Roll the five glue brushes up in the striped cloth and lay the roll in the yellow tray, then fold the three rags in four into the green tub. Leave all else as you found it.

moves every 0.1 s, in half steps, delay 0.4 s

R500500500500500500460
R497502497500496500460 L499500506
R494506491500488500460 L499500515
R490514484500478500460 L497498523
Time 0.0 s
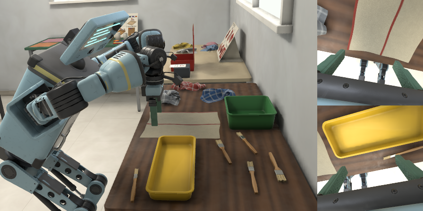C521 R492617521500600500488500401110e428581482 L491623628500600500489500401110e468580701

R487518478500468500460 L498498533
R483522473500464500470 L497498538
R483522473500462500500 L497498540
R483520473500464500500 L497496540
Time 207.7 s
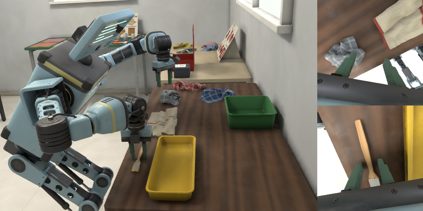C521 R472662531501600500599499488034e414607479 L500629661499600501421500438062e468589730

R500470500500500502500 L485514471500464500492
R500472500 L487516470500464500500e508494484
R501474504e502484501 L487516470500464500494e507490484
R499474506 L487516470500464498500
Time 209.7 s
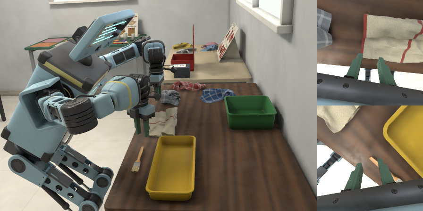C521 R476647555500600500574500433034e433597489 L491641642500600500478500402034e475588718

R508500550500536500500 L494510493500496500500
R508500550500536500500e530484532 L494510491500496500500
R508502550500536500500 L494510491498496500500e501494494
R509500547500536500500 L496508493498496500500e501494494
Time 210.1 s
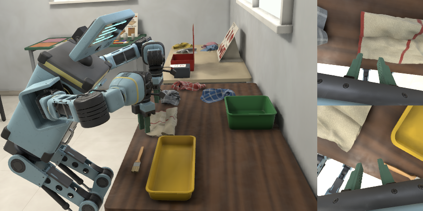C521 R478648566500600500553500415034e442595496 L490643640500600501481501402034e476589717

R510500549502536500500 L496508493500496500500e503498493
R508502550502536500500 L496510491500496500500e504504493
R508502550500536500500 L494510491500496500500
R507500548500536500500 L494508491500496498500
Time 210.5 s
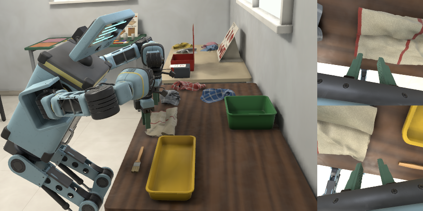C521 R479648577499600500528500404034e449592504 L488646639500600500484500401034e477589715

R507500539500528500500 L496506493
R505500528500520500500 L499504494500498500500
R501500514500510500500
L500502500
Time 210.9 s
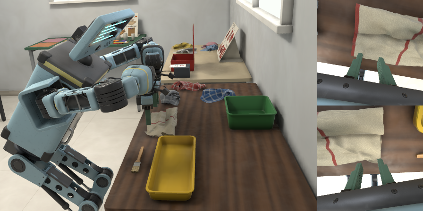C521 R481648587500600500501500400034e455590513 L487647637500600500487500401034e477589714

hold
hold
R500508500500498500500 L495506503500498500500
R498518499500496500500 L491514504
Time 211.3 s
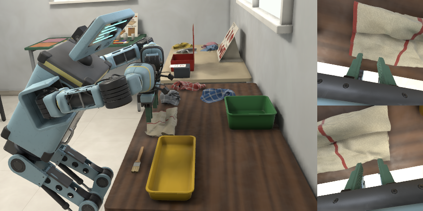C521 R482648592500600500489500401034e459589519 L487648636500600500488500401034e478589713

R496528499500492500500 L485524506500496500500
R496534499502490500500 L483532506500496500500
R496538499500492500500 L487536505500496500500
R498536499 L493536504
R498530500 L497530503
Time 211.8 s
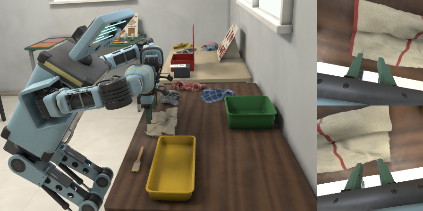C521 R481651592500600500491500400034e459590519 L486650636500600500490500401034e478590713

R500522500 L498522500
R500512500 L500512500
hold
hold
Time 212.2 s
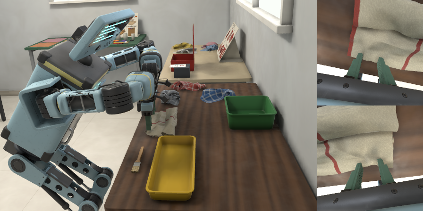C521 R481658592500600500495500400034e460594518 L483658637500600500492500400034e478594714

hold
R500502500 L500502500
R500504500 L500504500
R500506500 L500506500
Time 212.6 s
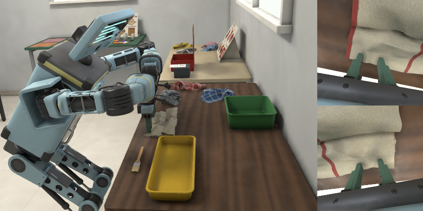C521 R481661592500600500495500400034e460596518 L483660637500600500492500400034e479596714

R500506500 L500506500
R500506500 L500506500
R500506500 L500506500
hold
R500506500 L500506500
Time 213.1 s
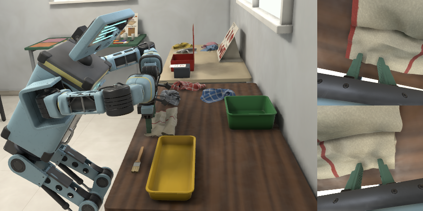C521 R481661592500600500495500400034e460596518 L483661638500600500492500400034e479596714

hold
hold
R498504500502500500493 L500506500500500502493
R499506502 L499506496
R501506504 L499506494
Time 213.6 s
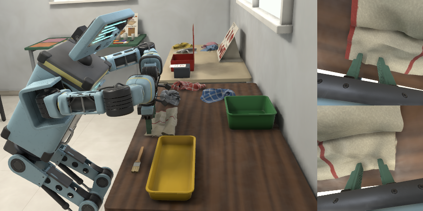C521 R481662592500600500495500400034e460597518 L483661637500600500492500400034e479596714

R501506506500500502493 L499506494500500500493
R500506508 L501506496
R500506508500500502493 L501506496500500500493
hold
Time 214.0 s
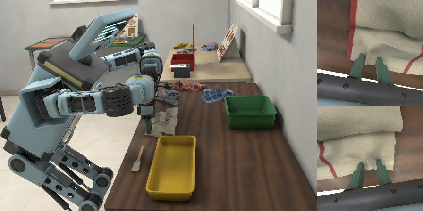C521 R480662592501600500495500400028e460597518 L483661637500600500492500400027e479596714

R500506502502500500495 L500506498500500500495
hold
R500506500500500502497 L500506500500500500497
R500506500500500502500
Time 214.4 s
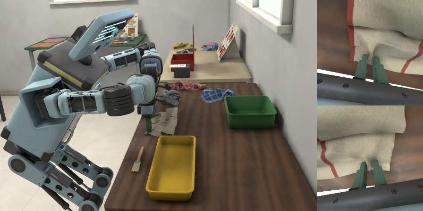C521 R480662593500600500495500400014e461597520 L483661636500600500492500400013e479597713

hold
hold
R504496499500500500497 L502494500
R506484499 L506482499
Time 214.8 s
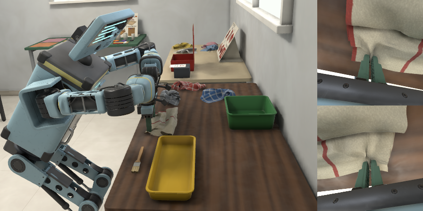C521 R481662594500600500495500400007e461597520 L483661636500600500492500400006e479597713

R510466500500500500504 L510466498500500500497
R512452499500502500500 L512454497
R514448499 L516448496
R516452498 L519450495
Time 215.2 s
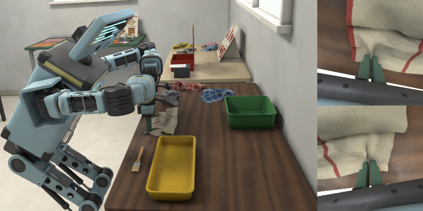C521 R481661594500600500495500400006e461597520 L483661636500600500492500400006e479596713

R522454497 L524454496502502500497
R526456496 L526454496
R530456497e497478507 L528456495500500500500
R532460497e499476513 L532460497500500500504e498480490
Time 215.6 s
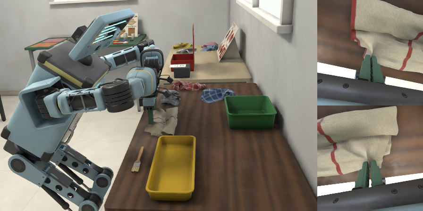C521 R484651593500600500494500400006e460593520 L486651635500600500492500400002e479593713

R532462497 L534462496e497478488
R534462496 L536462496
R538464495 L538464495
R542468494 L540470495
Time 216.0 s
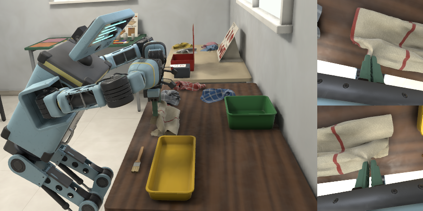C521 R489642593500600501494501400006e460589521 L492641634500600500491500400002e478589711

R546476495 L544476496
R548480495 L548480495
R550486494 L550486494
R550490492 L550490494
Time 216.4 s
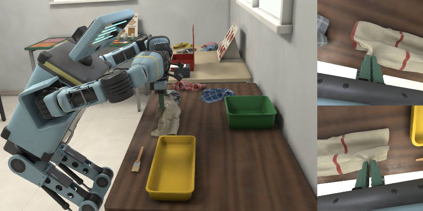C521 R497634592500600500494500400006e460585524 L500633633500600500491500400002e478585708

R552496494 L550496494
R552500494e511500528 L552500494e506502472
R552508494e511502530 L552508494e507500468
R550514494 L550514494
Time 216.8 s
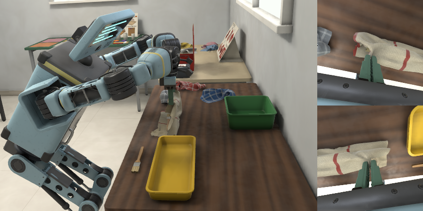C521 R508630591499600500494500400006e462585529 L510629632500600500491500400002e479584703

R548520495 L548520495
R548524495 L548522495
R546526493 L544526494
R544528494 L542530494
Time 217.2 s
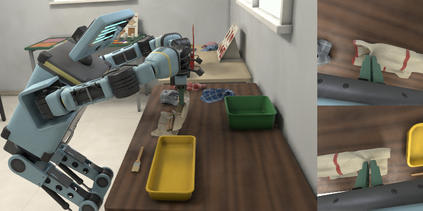C521 R519630589500600500494500400006e464586535 L522629631500600500491500400002e481585697

R542532494 L540534495
R538536495 L538536497
R534542496 L534540496
R530542497 L530542497
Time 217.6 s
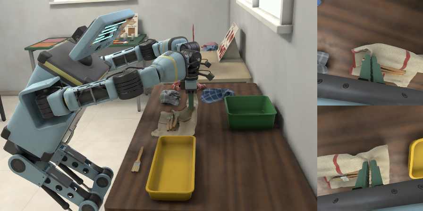C521 R529635588499600500494500400006e467590542 L532635629500600500491500400002e483589690

R522536499 L522536497
R514526499 L514524499
R508512500 L508512500
L502504500
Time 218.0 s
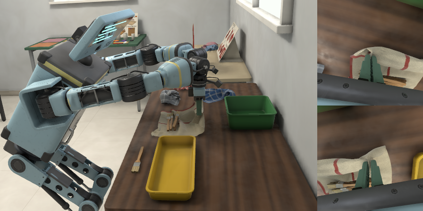C521 R537644587500600500494500400006e470595549 L539643629500600500491500400002e484594683

hold
hold
hold
hold
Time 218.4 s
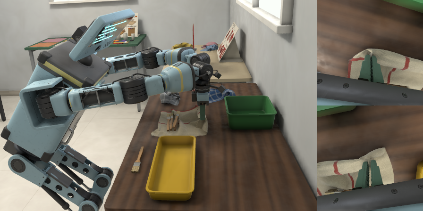C521 R540648587500600500494500400006e471599553 L542647628500600500491500400002e485597680

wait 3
B505500500
B518500500
B533500500
B540500500
B534500500
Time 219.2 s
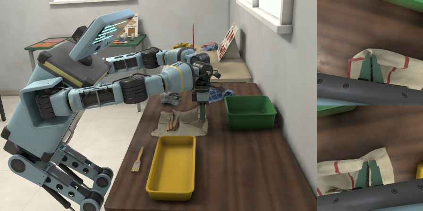C521 R540648587500600500494500400006e471599553 L542647628500600500491500400002e485597680

R496498501 B519500500
hold
hold
hold
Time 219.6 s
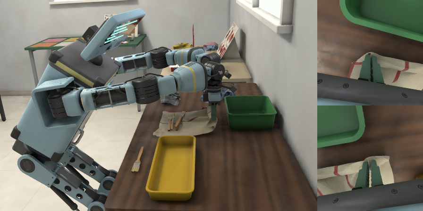C521 R554649585500600500494500400006e482599552 L557648627500600500491500400002e496597679

hold
hold
hold
hold
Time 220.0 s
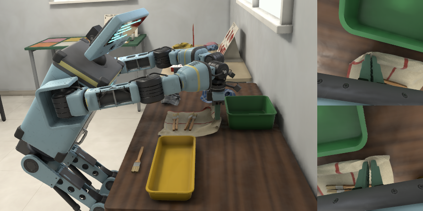C521 R555648585500600500494500400006e487599551 L558647626501600500491500400002e501597678

hold
hold
R500506500 L500506500
R500514500 L500514500
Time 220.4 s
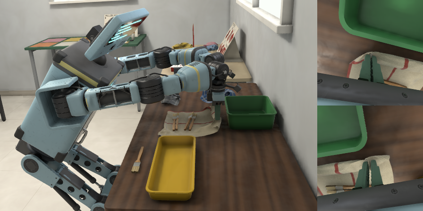C521 R556648585500600500494500400006e487599551 L558647627500600500491500400002e501597678

R502522500 L502522501
R504528499 L504528501
R504530499 L504532499
R502530500 L502530500
R502526500 L502524500
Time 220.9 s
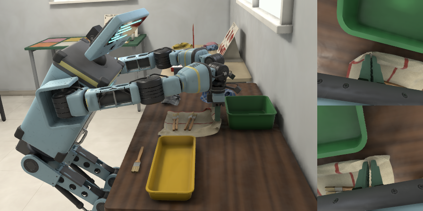C521 R556650585500600500494500400006e487599551 L558649626500600500491500400002e501598679

R502516500 L500518500
R500508500 L500510500
hold
hold
